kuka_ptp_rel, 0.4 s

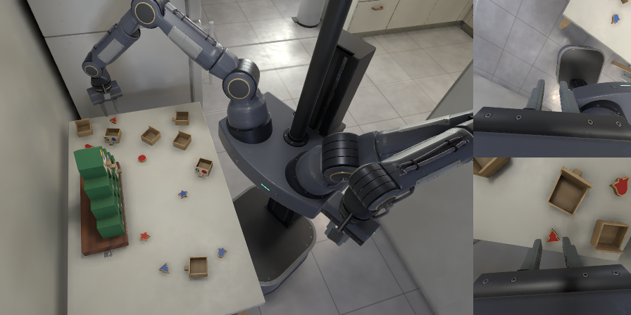R joints 51 42 -3 77 -13 46 -125, 362 -609 71, 0 1 -100, 98 -18 0, 34. L joints -46 -31 -42 130 -41 81 18, 236 322 295, 0 0 -100, 0 -100 0, 25. Torso joints 587. Base. Camera 661 361 1012, -45 -41 -80, -73 67 7

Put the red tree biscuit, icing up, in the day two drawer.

R: PTP_REL {A1 0.25, A2 0.91, A3 -0.03, A4 -0.60, A5 -0.27, A6 -0.39, A7 -0.68}
